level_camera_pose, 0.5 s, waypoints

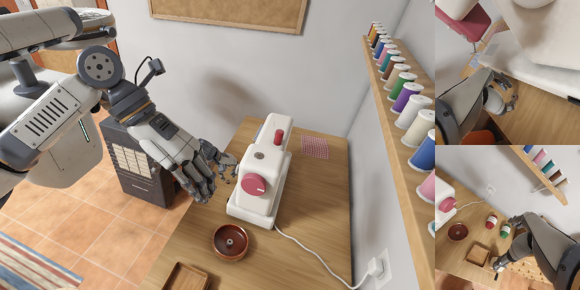R -61 322 301, 0 100 0, 92 0 -39, 96, tips 15 -12 123, 21 106 124, 4 106 125, -13 107 122, -28 104 102. L 60 725 689, 4 100 2, -85 4 -52, 31, tips 14 -24 124, 24 -70 126, 6 -70 125, -10 -40 66, -22 -39 60. Camera 774, 1 63 78, 100 -2 0
R485580325500600500592500461096t500500500i500500500m500500500r500500500l500500500 L515681422504600502415504448031t500500500i500500500m500500500r500500500l500500500

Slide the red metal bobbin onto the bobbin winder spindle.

L515684423505600503416505446031
